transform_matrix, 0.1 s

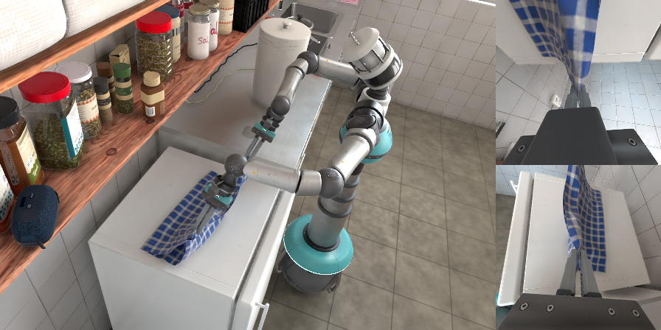R 377 298 1010, 24 62 -75, 97 -14 20, 7. L 399 659 1012, 25 54 -80, -97 11 -23, 4. Camera 116 1299 1926, 18 -72 -67, -93 -35 12
right matrix: -0.020 0.970 0.244 0.377 0.774 -0.139 0.618 0.298 0.633 0.202 -0.747 1.010; gripper: 0.007
left matrix: 0.038 -0.968 0.248 0.399 -0.834 0.106 0.541 0.659 -0.550 -0.228 -0.803 1.012; gripper: 0.004

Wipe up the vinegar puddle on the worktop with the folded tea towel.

right matrix: -0.079 0.959 0.274 0.403 0.776 -0.113 0.620 0.288 0.625 0.262 -0.735 1.053; gripper: 0.002
left matrix: 0.096 -0.950 0.299 0.407 -0.811 0.099 0.576 0.648 -0.577 -0.298 -0.761 1.056; gripper: 0.007
